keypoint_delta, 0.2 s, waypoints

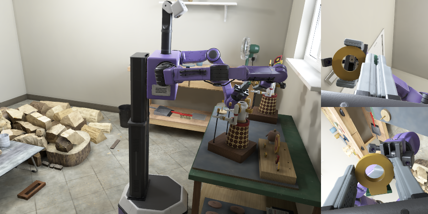R 583 370 1473, -15 48 87, -32 81 -50, 55. L 543 370 1503, 29 -81 -51, -94 -35 3, 5. Base. Camera 750, 1 34 94, 100 -3 0

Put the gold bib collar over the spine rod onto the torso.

R500500500497508495503492504 L500500500481493500520508499 B500500500
